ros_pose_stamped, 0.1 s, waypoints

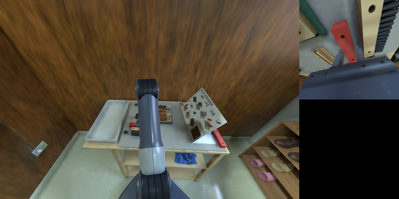R 470 -257 845, 26 22 -94, -63 78 1, 35. Base. Camera 1 89 1566, 54 -58 -61, -73 -68 0
pose: {position: {x: 0.4702, y: -0.2569, z: 0.8447}, orientation: {x: -0.327, y: 0.929, z: 0.060, w: 0.161}}
gripper: {position: 0.0352}
base: {forward: 0.0000, left: 0.0000, turn_left: 0.000}

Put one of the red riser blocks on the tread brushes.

pose: {position: {x: 0.4705, y: -0.2612, z: 0.8888}, orientation: {x: -0.328, y: 0.928, z: 0.055, w: 0.168}}
gripper: {position: 0.0000}
base: {forward: 0.0000, left: 0.0001, turn_left: 0.000}
